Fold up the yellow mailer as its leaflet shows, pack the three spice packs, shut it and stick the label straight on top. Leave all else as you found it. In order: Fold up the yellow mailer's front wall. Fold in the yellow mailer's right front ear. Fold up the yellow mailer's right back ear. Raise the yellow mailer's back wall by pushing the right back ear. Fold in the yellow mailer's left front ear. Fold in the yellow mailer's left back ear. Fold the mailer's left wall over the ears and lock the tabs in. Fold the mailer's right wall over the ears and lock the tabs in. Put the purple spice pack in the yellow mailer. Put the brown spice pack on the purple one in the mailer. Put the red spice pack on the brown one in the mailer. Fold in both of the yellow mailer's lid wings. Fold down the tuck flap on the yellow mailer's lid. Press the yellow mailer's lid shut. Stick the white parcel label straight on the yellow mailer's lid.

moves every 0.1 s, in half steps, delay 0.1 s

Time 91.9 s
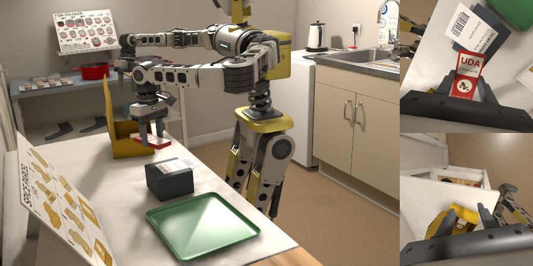C520 R415602684490596475571525566051e473558747 L456610548500600501428500431051e523555513

L436502634500552500500
L441506635501544502500
L448512637501536502500
L452518639501528502500
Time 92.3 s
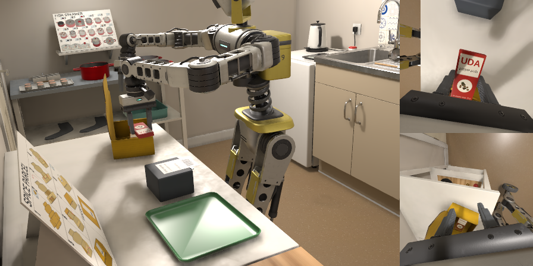C520 R415602684490596475571525566051e473558746 L443611578501600501408501461051e500557528

L456520640500522503500
L458520642500518503500
L460518638501516502500
L465516616501514502500
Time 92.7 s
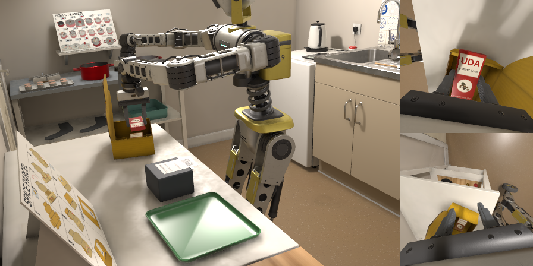C520 R415602684490596475571525566051e473558746 L435616608500600500403500477051e484559551

L473512588501512502500
L485508548
L494502515
hold
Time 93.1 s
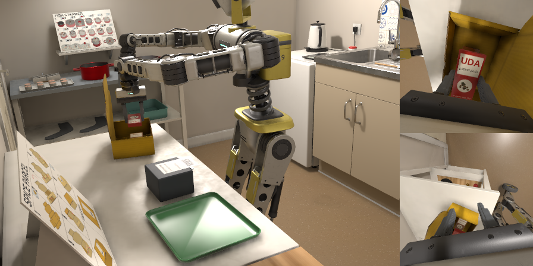C520 R415602684490596475571525566051e473558746 L430618625500600501401500484051e478560570

hold
L499500498
hold
L500512500500500500490
L500532500
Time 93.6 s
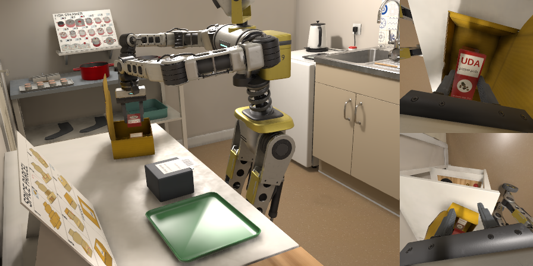C520 R415602684490596474571525566051e473558747 L430618624500600501401500484051e478560570

L500550500
L501560502
L501556502500502500500
L500540500
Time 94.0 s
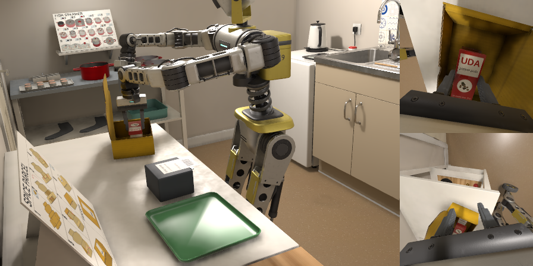C520 R415602684490596475571525566051e473558747 L430627624500600501401500484050e479565571

L500522500
hold
L500502500500500500514
hold
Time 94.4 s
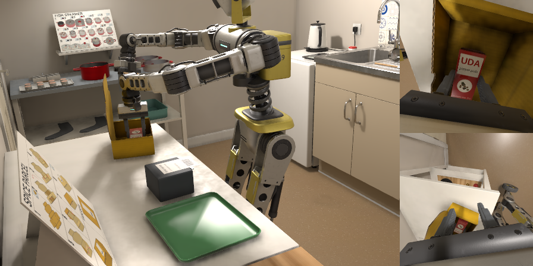C520 R415602684490596475571525566051e473558747 L430633624500600501401500485050e479568572

hold
hold
L500480500
L500446500
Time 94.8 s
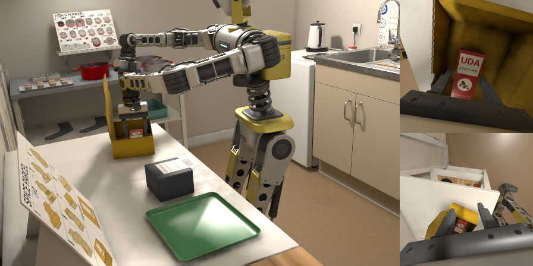C520 R415602684490596475571525566051e473558747 L430633624500600501401500485064e479568572

L503412487500500500497
L508388468503500500500
R500488490503508497500 L513378446506500501495
R499468470511526491500 L519380431507500502500
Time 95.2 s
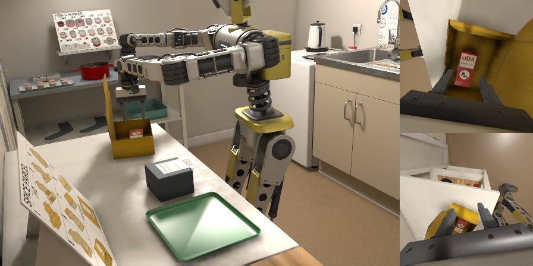C520 R415602684490596475571524566051e473558747 L431613620499600502401500485056e479559566

R500444449517546486500 L516386421507500499495
R502428432523562481500 L508392414507500499500
R490426421525564480500 L481408413502500499500
R472436415522554482500 L438438411495500497500
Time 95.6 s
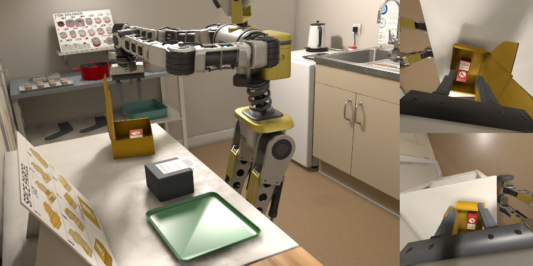C520 R415590672496599491592508538051e461555735 L433589603498600507401499484051e484548550

R456458423515536490500 L413464421492500496500
R447482437507516497500e472442417 L419482437490500498500
R457496460e488454450 L443492458492500499500
R479498484e496482480 L475496482494500499500
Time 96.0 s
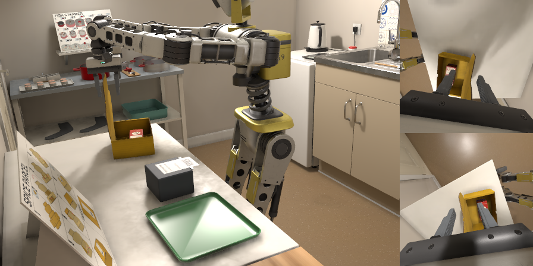C520 R405582656502600501599498516051e449546712 L417581587501600502401501484051e482541556

R495504497498500501500 L493502495
R498500501
hold
hold
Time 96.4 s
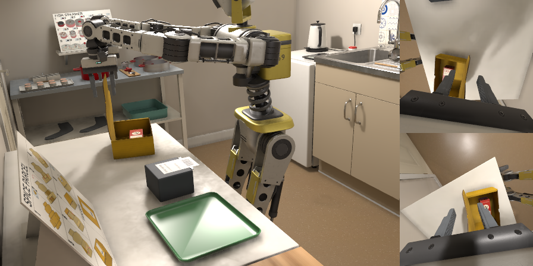C520 R404582655501600500599499516051e448543709 L415581586501600501401501484051e481540560

hold
hold
L501500502
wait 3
R496532498500500500497 L497534497500498500497
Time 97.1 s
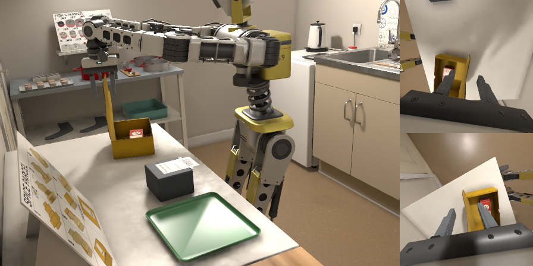C520 R404582655501600500599499516051e448544709 L415581586501600501401501484051e481540560

R493560495500498500497 L493566495500496500497
R493568495502498499497 L495572497500498500497
R497554497 L500556500500500500500
R503538500500500500497 L503538500500500500497
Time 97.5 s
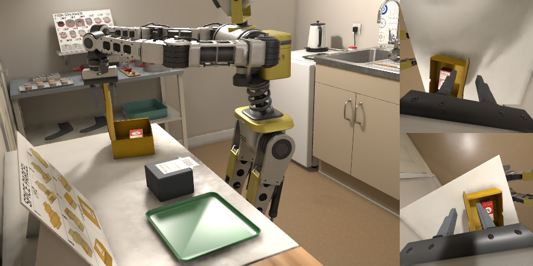C520 R403592655502600501599498517045e448548709 L415592586501600500401501483045e481546559

R501526502 L500526500
R498514501498500501497 L500514500500500500497
L500504500
R500500500500500500497 L500498500500500500497
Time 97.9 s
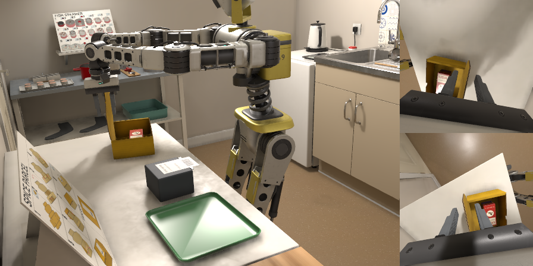C520 R403598655501600500599499517039e448551710 L415598586501600500401501483039e481549558

hold
R500500500500500500497 L500500500500500500497
hold
R502498499500500500497 L500500500500500500497
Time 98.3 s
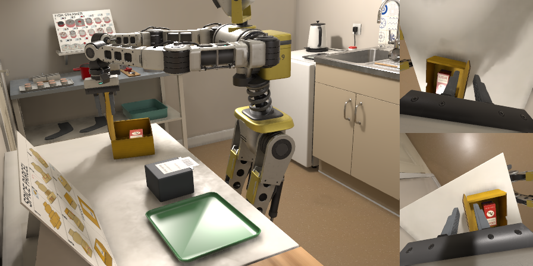C520 R403598655501600500599499517033e448551710 L415598586501600500401501483033e481549558

hold
R500500500500500500497 L500500500500500500497
hold
R500500500500500500497 L500500500500500500497
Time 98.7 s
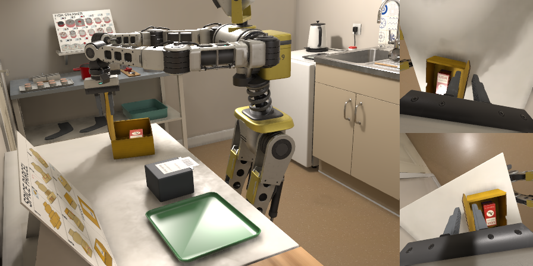C520 R403598655501600500599499517027e448551710 L415598586501600500401501483027e481549558

R500500500
R500500500500500500497 L500500500500500500497
hold
R500500500500500500497 L500500500500500500497
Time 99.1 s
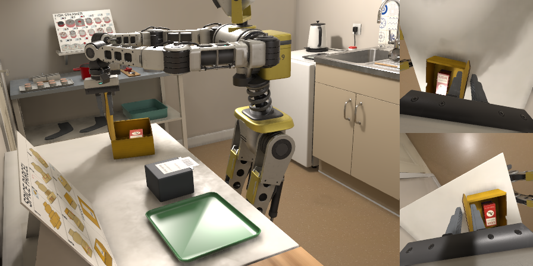C520 R403598655501600500599499517021e448551710 L415598586501600500401501483021e481549558

hold
R500500500500500500497 L500500500500500500497
hold
R500500500500500500497 L500500500500500500497
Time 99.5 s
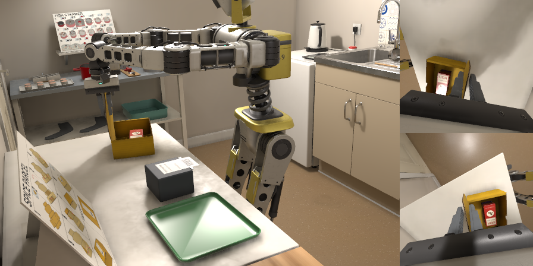C520 R403598655501600500599499517015e448551710 L415598586501600500401501483015e481549558

hold
R500500500500500500497 L500500500500500500497
hold
R500500500500500500497 L500500500500500500497
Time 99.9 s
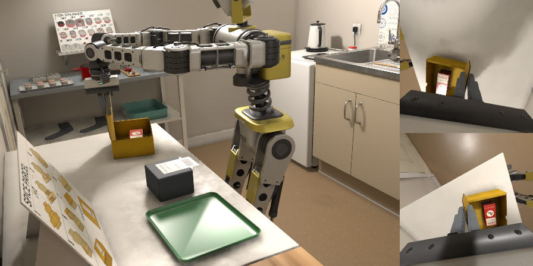C520 R403598655501600500599499517008e448551710 L415598586501600500401501483008e481549558

hold
hold
R503500500500504500500 L502500499500496500500
R508500501502528499497 L508500501500474500500
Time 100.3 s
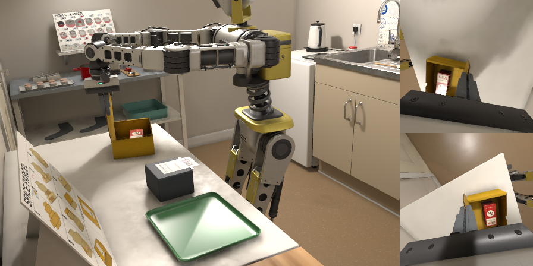C520 R403598655501600500599499517002e448551710 L415598586501600500401501483002e481549558

R517500502502554499500 L517500505500446500500
R527500499501580502500 L523500512500422500500
R532500495500596503506 L528500519500406503500
R533502486498602504500 L527500524501398504500
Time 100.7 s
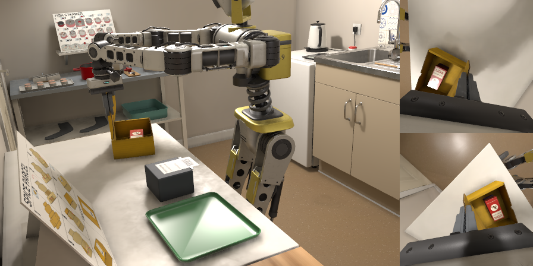C520 R406598655501600500598499481002e449551712 L418598587500600500414501449002e482549555

R532502482498602504500 L524502527501398504500
R529502479497600505500 L519502531502400506500
R525504477495594507500 L515504531503404507500
R520504476492584506500e498496501 L511504530505414509500
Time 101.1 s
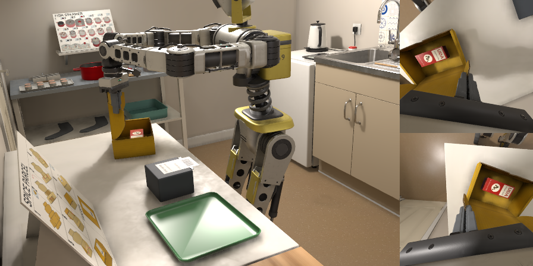C520 R413598652496600500559502419002e450552714 L423598592496600499471498404002e484550550

R516506479492570509500 L510506525504430512500
R525514490489542524500 L519514518501458527500
R535522502490516542500 L533522512495486542500
R543532509490502552500 L542532510490498552500
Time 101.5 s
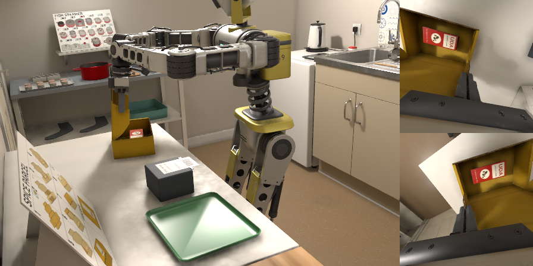C520 R417600648484599498513500401002e450552717 L426600597484599497521501402002e485551547

R542540507490500554500 L542540507490500554500
R539544507488500556500 L539544507491500556500
R535548505490500554500 L536548507491500556500
R524534504493500539500 L523534507494500541500
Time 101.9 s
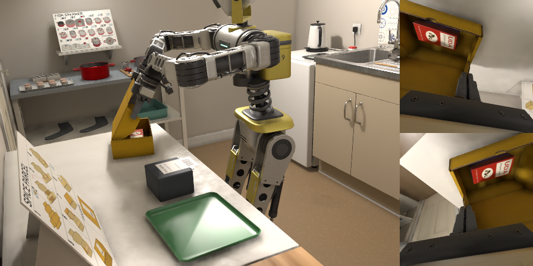C520 R426607649445583491512497401002e456558726 L435607598446583490521503402003e492556537

R510514500 L509516505
hold
hold
R499498498500500500520 L500500500500502500500
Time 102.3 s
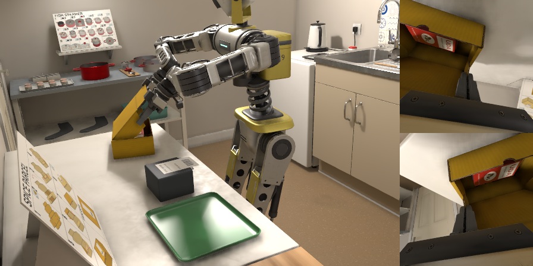C520 R429612650432572489513496401002e457563727 L438611599431572488521504402002e493561536

hold
hold
hold
hold
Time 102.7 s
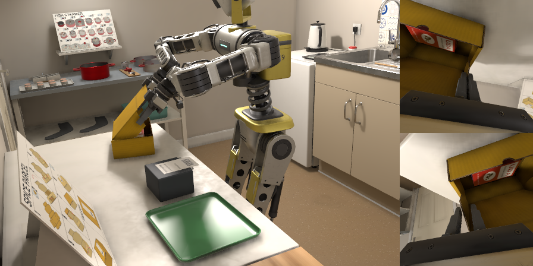C520 R430612650431572488513496401022e457563727 L438611599431572489520504402002e493561536

R515484503
R536462507499500498508
R532464520482498481500
R513482536458498454500
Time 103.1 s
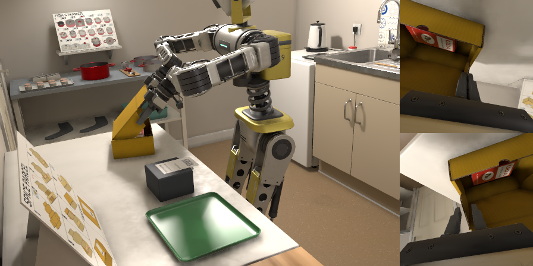C520 R433608650432572488513496401030e457562727 L438611599431572489520504402002e493561536

R501490540444500440504
R499488527441500440500
R498484517444500443500
R496480511446500446500
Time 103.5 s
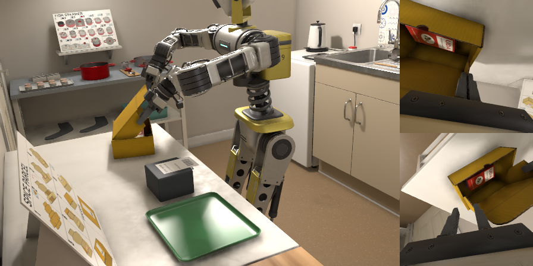C520 R435605657462583459504458410034e475556749 L438611599431572489520504402002e493561536

R498478507447502447500
R500478503446502446504
R500476500444500443500e510520502
R500472497442500441500e502540496
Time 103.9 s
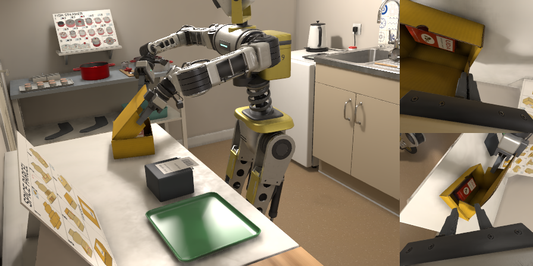C520 R435601659492569428480428433038e484555754 L438611599431572489520504402003e493561536

R502472493437500438500e491542489
R502470490432500432500e489544486
R503470482438500439500
R506478472452500454494
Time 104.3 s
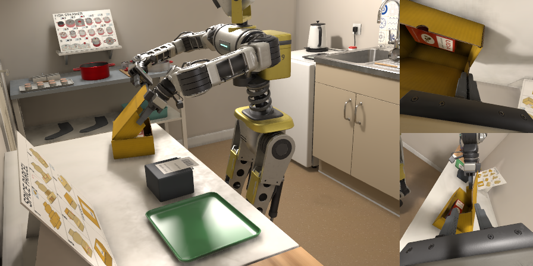C520 R435595658514527405445422470038e483564753 L438611599431572489520504402003e493561536

R508486462472498471500
R510494456488498489493
R510498456
R508500462
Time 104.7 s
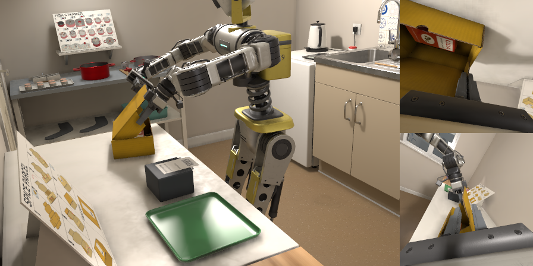C520 R436591651518500402428432487025e480572749 L438611599431572489520504402003e493561536

R505500478
R502500493500500500475
hold
hold
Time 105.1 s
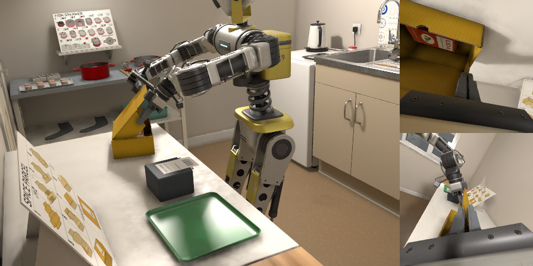C520 R437591645518500402428432487002e478573747 L438611599431572489520504402003e493561536

R500500500
hold
hold
L500500500500500500520
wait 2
L498500501
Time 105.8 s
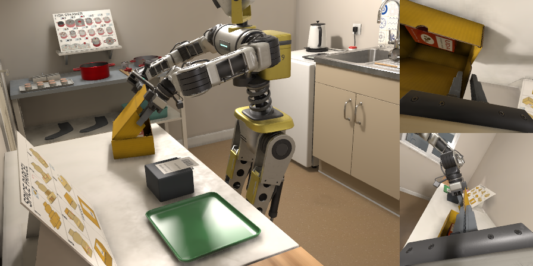C520 R437591645518499402428432487002e478573747 L438611599431572488520503402023e493561536

L507492502
L529470505
L541460490499506498505
L532478451495518491500
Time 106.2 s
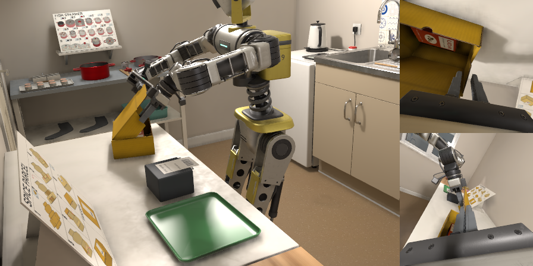C520 R437591645518499402428432487002e478573747 L442607600431572489519504402024e493560536

R503504500501500502500 L513502427492536483511
R511514501500500510500 L498518443486560473500
R522528502498500520500e504502502 L489522470481574467512e540456467
R531542506495500529500e516508507 L483520485481578467500e512450496
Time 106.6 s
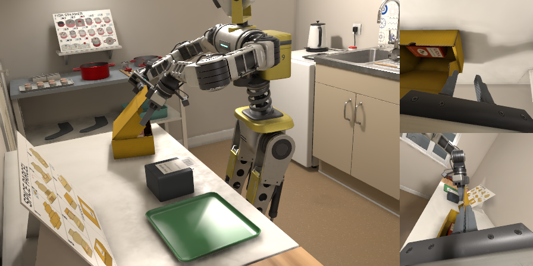C520 R439593646518499402432428488002e479573747 L444608588442581504486495401050e507554523

R535552508493500536500 L481520489481578469517e492462506
R535560508494500541500 L481522495482578471500
R531564506494500541500 L480524504482580471528
R525570506493500542500 L472528520484586474500
